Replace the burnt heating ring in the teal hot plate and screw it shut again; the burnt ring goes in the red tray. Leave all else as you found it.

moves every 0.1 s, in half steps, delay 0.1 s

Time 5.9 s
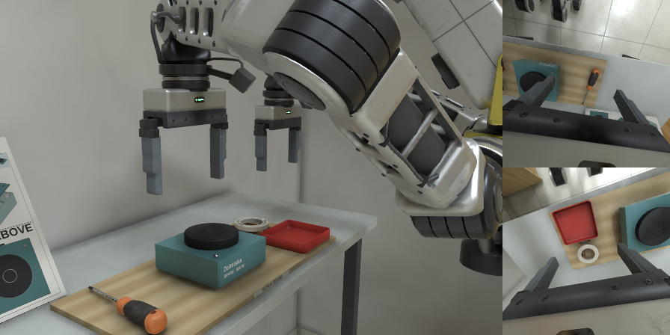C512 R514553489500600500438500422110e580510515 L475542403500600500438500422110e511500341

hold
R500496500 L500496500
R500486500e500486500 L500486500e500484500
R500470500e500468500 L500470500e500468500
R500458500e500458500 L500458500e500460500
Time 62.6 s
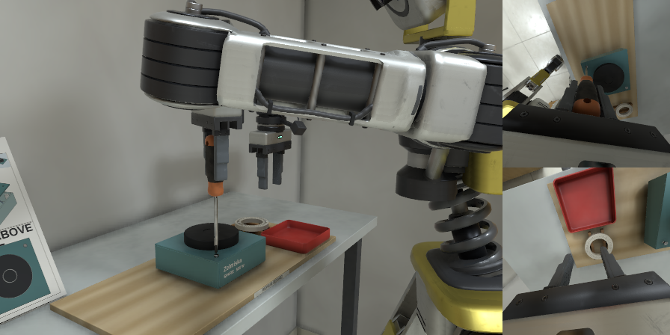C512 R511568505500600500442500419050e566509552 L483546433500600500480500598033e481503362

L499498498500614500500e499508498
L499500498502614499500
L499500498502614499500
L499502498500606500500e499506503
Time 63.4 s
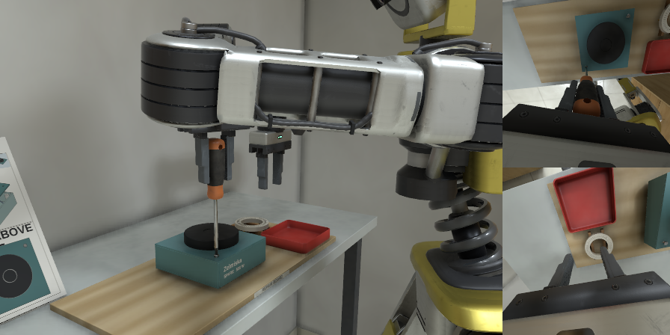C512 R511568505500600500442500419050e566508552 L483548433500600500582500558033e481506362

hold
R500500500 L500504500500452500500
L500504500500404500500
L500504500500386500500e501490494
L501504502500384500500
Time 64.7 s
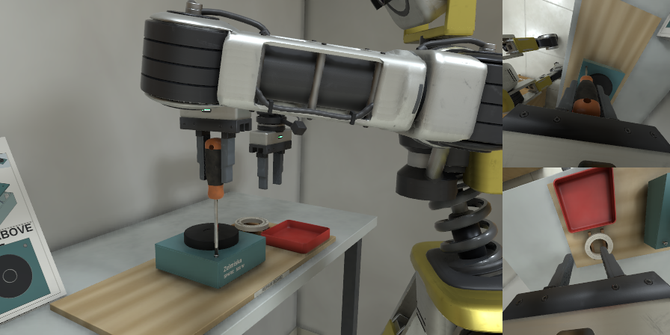C512 R511568505500600500442500419050e566509552 L483547434500600500406500533033e481501362

L498506501500382500500
L498506501500382500500e502488496
L498506501500384500500
L497506499500384500500
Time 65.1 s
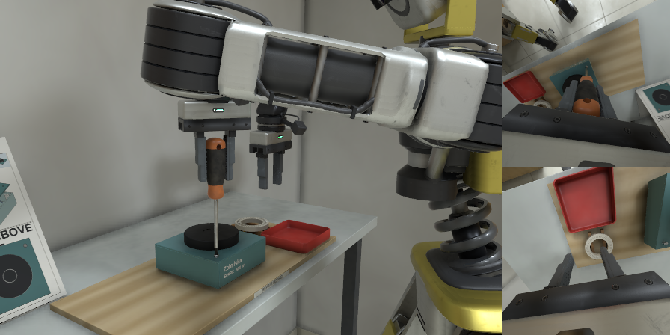C512 R511568505500600500442500419050e566509552 L483547434500600500414500449033e482498362

L497506499500384500500e503484498
L497506499500384500500
L499506498500384500500
L499506498500384500500
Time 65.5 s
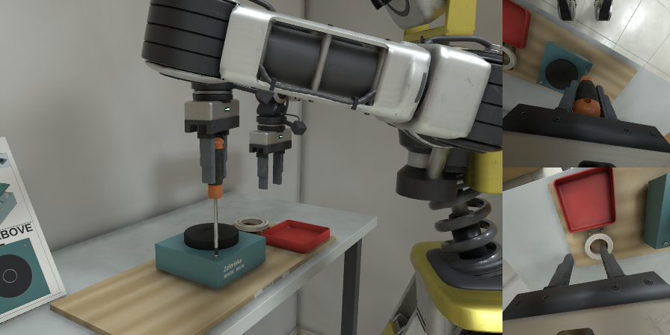C512 R511568505500600500442500419050e566509552 L482547433500600500483500401033e482495362

L499506498500384500500e505482497
L499504498500390500500
L499498498500430500500
L500492500500482500500
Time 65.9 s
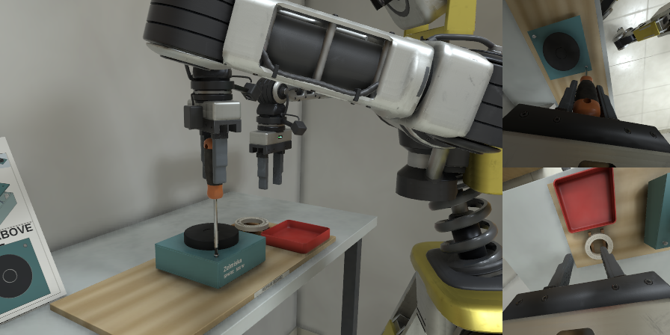C512 R511568505500600500442500419050e566509552 L482547433500600500559500419033e483492361

L500490500500544500500
L499494503500590500500
L499498503500610500500e496514500
L499500503500614500500
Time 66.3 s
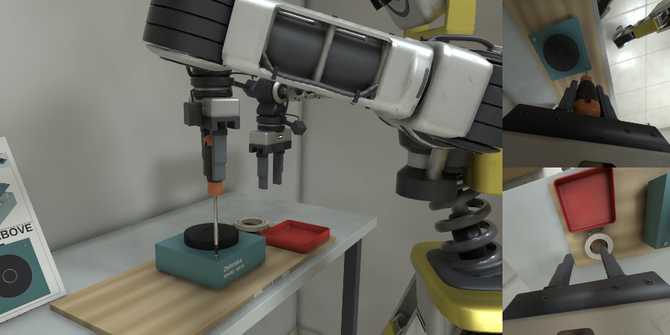C512 R511568505500600500442500419050e566509552 L482546433500600500522500402033e483494361

L501500502500614500500
L501500502502614499500e497514499
L503500501500614500500
L503500501500612500500
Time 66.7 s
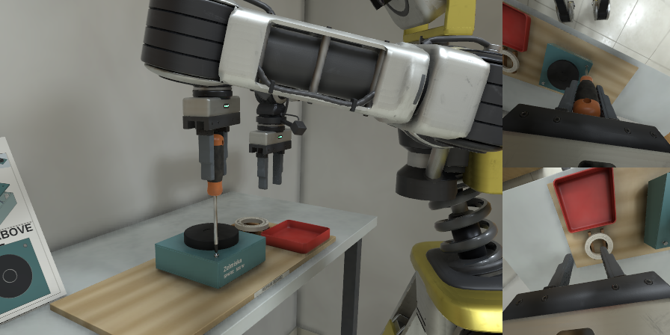C512 R511568505500600500442500419050e566509552 L482546434500600500439500421033e482497362

L503500501500614500500e497512499
L500500500500614500500
L500498500502614499500
L502500499502614499500e499510498
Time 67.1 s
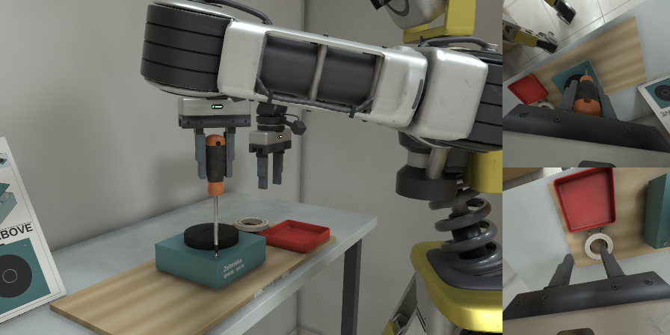C512 R511568505500600500442500419050e566509552 L483546434500600500400500495033e481500362

L502500499501614502500
L502500499501614502500
L502500499500614500500
L501500497500614500500e499508498
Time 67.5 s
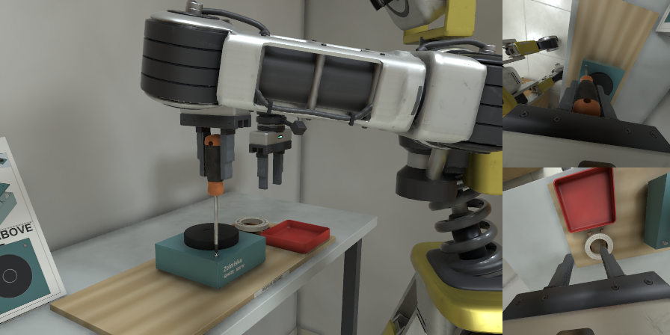C512 R511568505500600500442500419050e566509552 L483546434500600500432500573033e481503362

L499500498500614500500
L499500498500614500500
L499500498500614500500
L499500498502614499500e500502500
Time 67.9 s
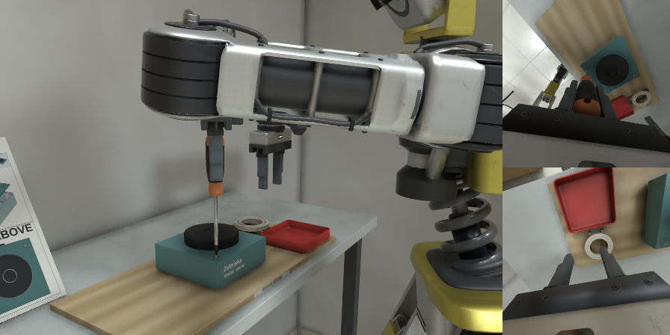C512 R511568505500600500442500419050e566509552 L483546433500600500512500599033e481505362

L500500500502614499500
L499502498501606502500
L500508500501566502500
L500512500500522500500
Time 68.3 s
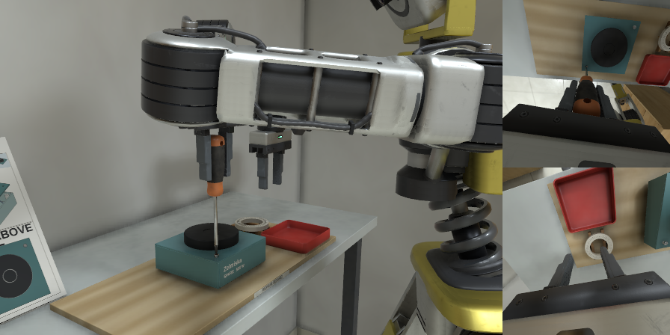C512 R511568505500600500442500419050e566509552 L483547433500600500579500561033e481507362

L500508500
L500506500500500500500
hold
hold
L500506500500450500500
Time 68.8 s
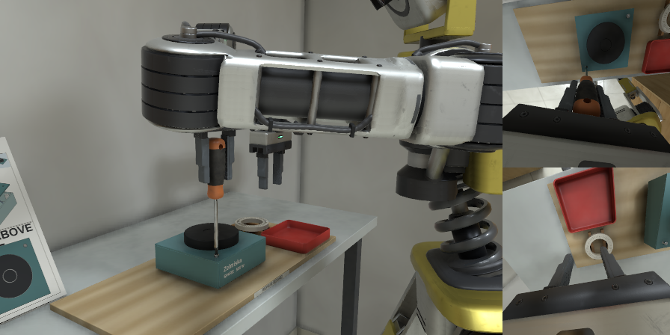C512 R511568505500600500442500419050e566509552 L483547433500600500582500557033e481507362

L500506500500402500500
L500506500500386500500e501492497
L501506502499384498500
L501506502499384498500
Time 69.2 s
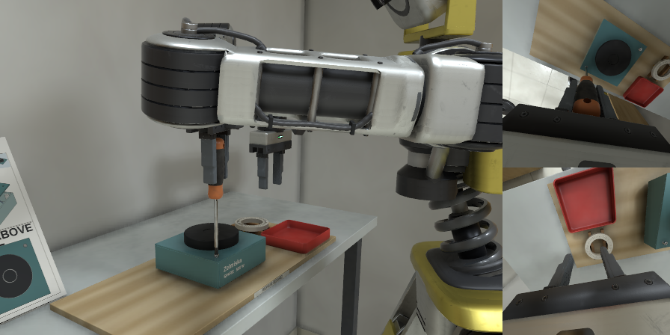C512 R511568505500600500442500419050e566508552 L483547433500600500517500599033e481506362

L501506502500384500500e501492502
L501506502500384500500
L499506503499384498500
L499506503499384498500e501488502
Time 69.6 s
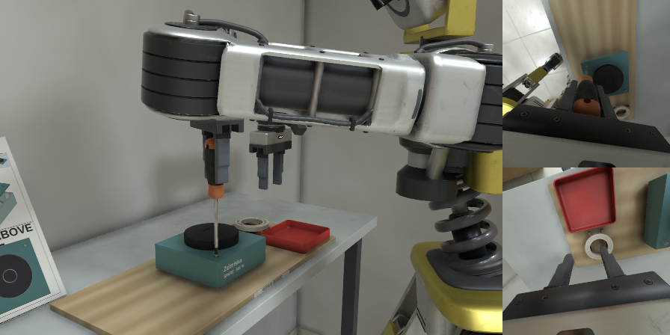C512 R511568505500600500442500419050e566509552 L483547433500600500436500577033e481504362

L499506503500384500500
L498506501500384500500
L498506501500384500500
L498506501500382500500
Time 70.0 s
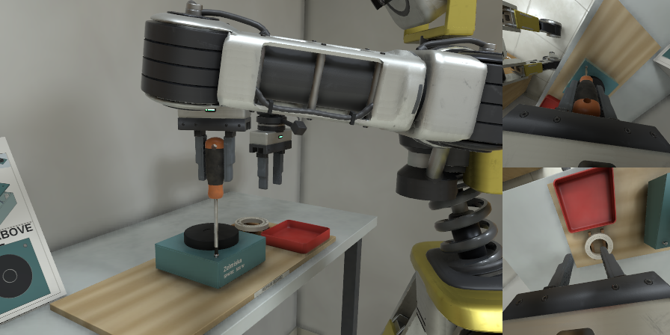C512 R511568505500600500442500419050e566509552 L483547434500600500400500501033e481502362

L498506501500382500500e502488496
L497506499500384500500
L497506499500384500500
L497506499500384500500
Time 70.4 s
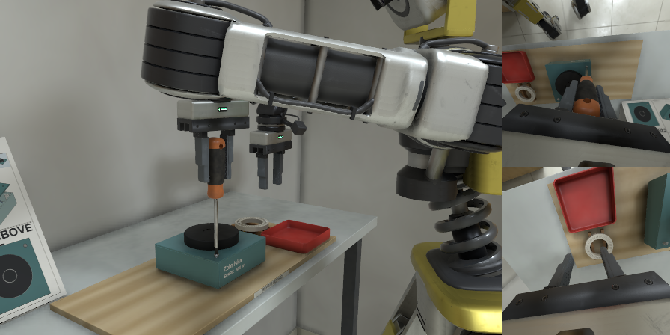C512 R511568505500600500442500419050e566509552 L482547434500600500435500424033e482499362

L499506498500384500500e503482498
L499506498500384500500
L499506498500384500500
L499506498500382500500
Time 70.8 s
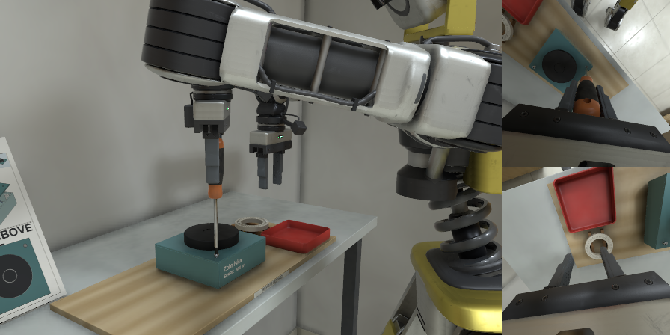C512 R511568505500600500442500419050e566509552 L482547433500600500516500401033e482496361

L499504498500390500500
L500498500500432500500
L500492500500482500500
L500490500500542500500e501494502
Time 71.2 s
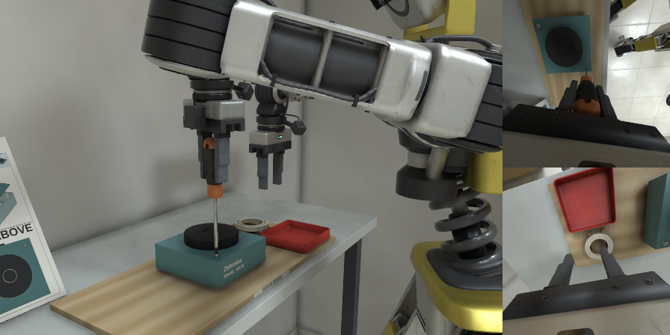C512 R511568505500600500442500419050e566509552 L482547433500600500561500421033e483494361

L498494501501590502500e499502503
L499498503501610502500
L501500502500614500500
L501500502500614500500
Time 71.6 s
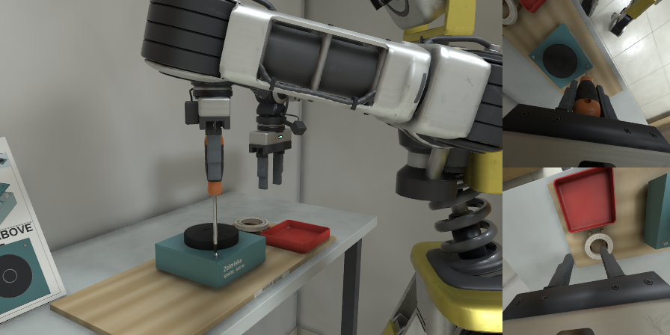C512 R511568505500600500442500419050e566509552 L482546434500600500489500401033e482496362

L501500502500614500500e498510504
L501500502500614500500
L500500500500614500500
L502500499500614500500
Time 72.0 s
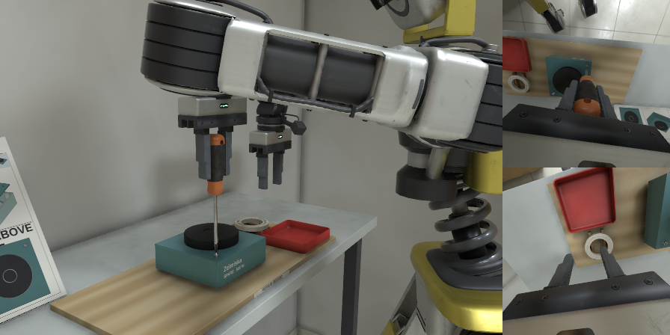C512 R511568505500600500442500419050e566509552 L482546434500600500417500444033e481500362

L503500501500614500500e498510501
L503500501500614500500
L502500499500614500500
L502500499500614500500e499508498
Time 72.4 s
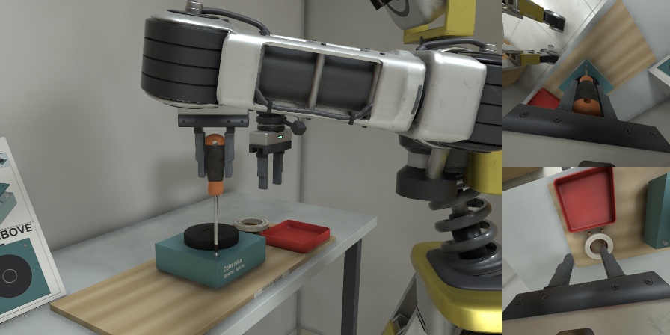C512 R511568505500600500442500419050e566509552 L483546434500600500404500527033e481502362

L502500499500614500500
L502500499500614500500
L502500499500614500500
L499500498502614499500e500506496
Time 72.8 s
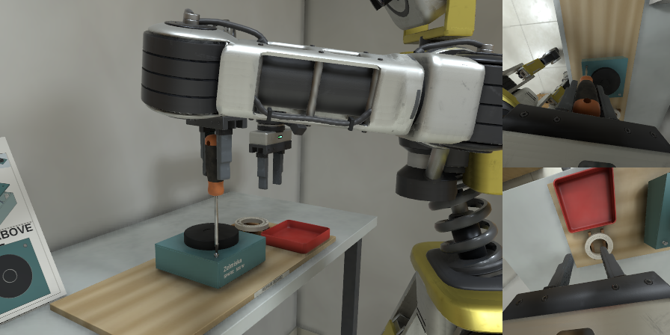C512 R511568505500600500442500419050e566509552 L483546433500600499459500591033e481505363

L499498498502614499500
L499498498501614502500
L499500498501614502500e501490494
L499502498500614500500e502480496
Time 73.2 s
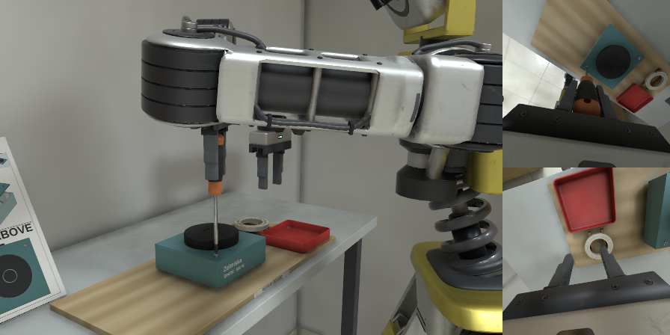C512 R511568505500600500442500419050e566509552 L483546433500600500543500590033e481505362

L499502498500606500500
L500508500502566499500
L500512500
L500508500
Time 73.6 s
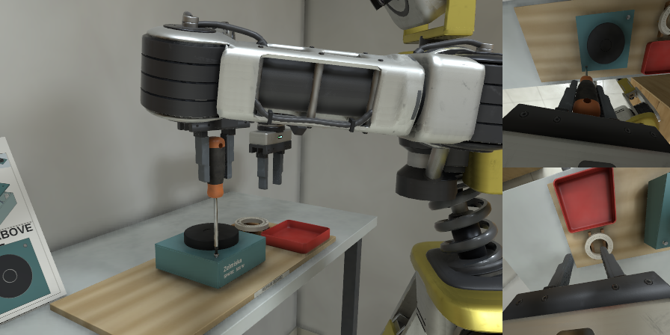C512 R511568505500600500442500419050e566509552 L483547433500600500582500558033e481505362

L500506500500500500500
hold
hold
L500506500500450500500
L501506502500402500500e501490502
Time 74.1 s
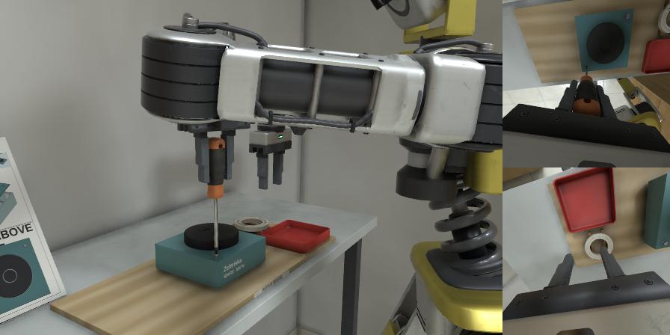C512 R511568505500600500442500419050e566509552 L483547433500600500573500569033e481505362

L501506502499386498500
L501506502499384498500
L501506502500384500500
L501506502500384500500e501492502
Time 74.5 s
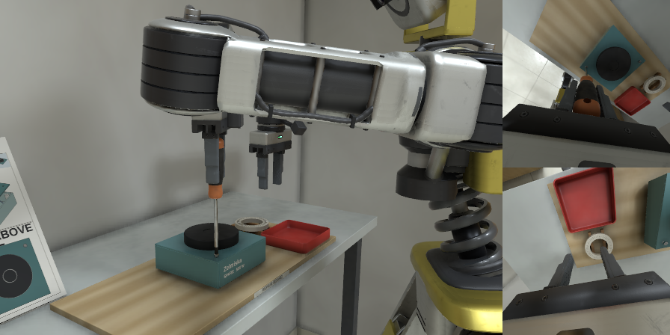C512 R511568505500600500442500419050e566509552 L483547433500600500496500600033e481503362

L501506502499384498500
L499506503499384498500e502488499
L499506503500384500500
L499506503500384500500
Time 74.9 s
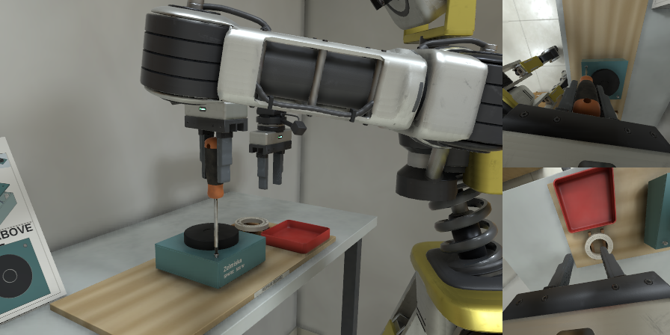C512 R511568505500600500442500419050e566509552 L483547433500600500421500561033e481500362

L498506501500384500500e502488499
L498506501500382500500
L498506501500382500500
L498506501500384500500e503486498
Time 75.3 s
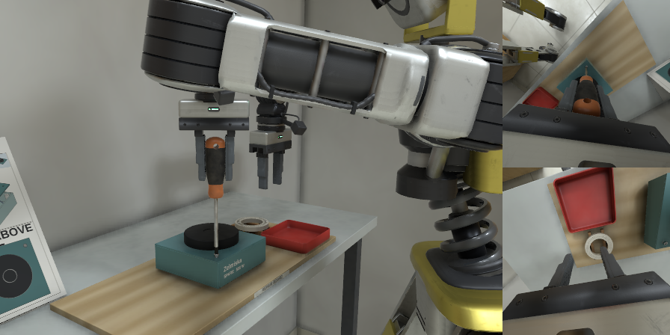C512 R511568505500600500442500419050e566508552 L483547434500600500402500479033e482497362

L498506501500384500500
L497506499500384500500
L497506499500384500500
L497506499500382500500e504484495
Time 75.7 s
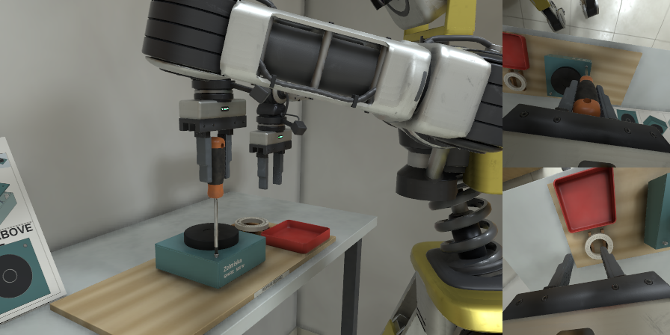C512 R511568505500600500442500419050e566509552 L482547434500600499453500412033e483494362

L497506499500382500500
L499506498500384500500
L499506498501384502500e505484497
L499504498501392502500
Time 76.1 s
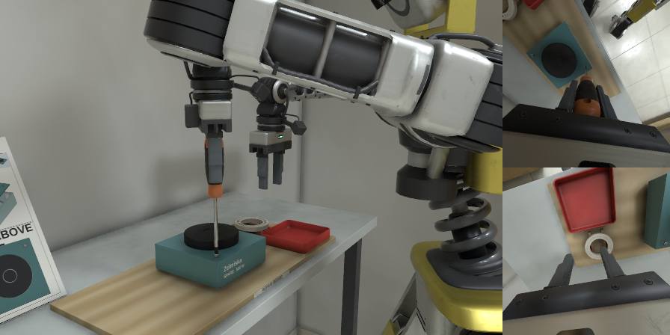C512 R511568505500600500442500419050e566508552 L482547433500600500537500407033e484490361

L500498500500432500500
L498492501500482500500
L498490501500542500500e501498502
L498494501500590500500e497508499
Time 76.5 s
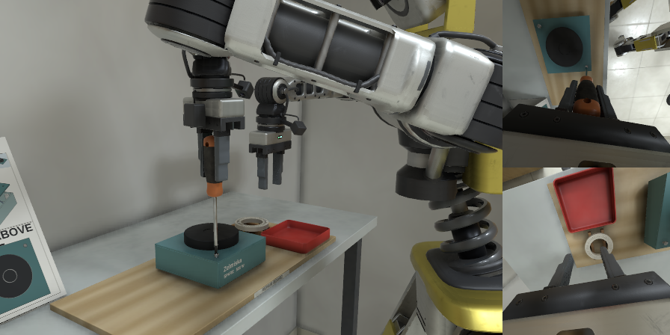C512 R511568505500600500442500419050e566509552 L482546433500600500550500413033e484489361

L501498502500610500500
L501500502500614500500
L501500502500614500500e496516500
L501500502502614499500
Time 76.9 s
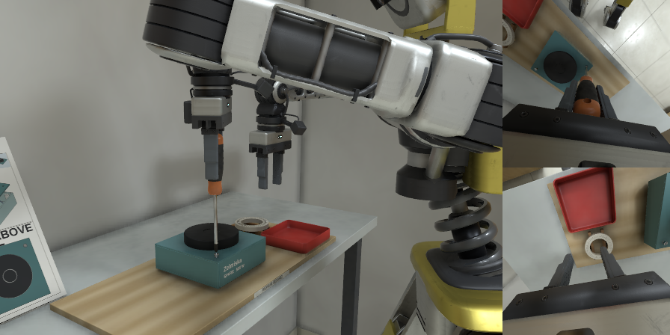C512 R511568505500600500442500419050e566509552 L482546434500600500468500405033e483493362

L501500502502614499500
L500500500500612500500e497514502
L503500501501614502500
L503500501500614500500
